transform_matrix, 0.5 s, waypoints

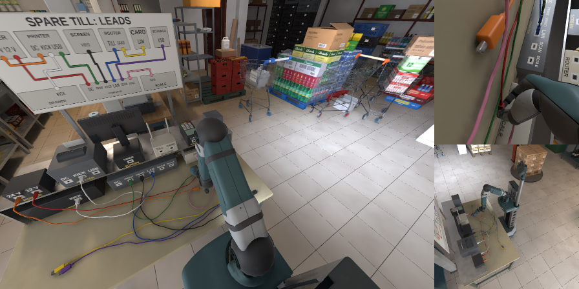R 595 -54 13, 56 -58 -59, 72 70 0, 1, tips 14 35 125, 16 56 126, 6 45 63. Base. Head -28 42. Camera 14 134 766, 66 -35 -67, -47 -88 0
matrix: -0.411 0.718 0.562 0.595 0.418 0.696 -0.584 -0.054 -0.810 -0.005 -0.586 0.013; gripper: 0.001; thumb: 0.014 0.035 0.125; index: 0.016 0.056 0.126; middle: 0.006 0.045 0.063
base: 0.000 0.000 0.000
head: -0.490 0.734

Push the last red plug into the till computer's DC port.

matrix: -0.390 0.701 0.597 0.595 0.373 0.713 -0.593 -0.054 -0.842 -0.008 -0.540 0.012; thumb: 0.016 0.048 0.121; index: 0.018 0.043 0.121
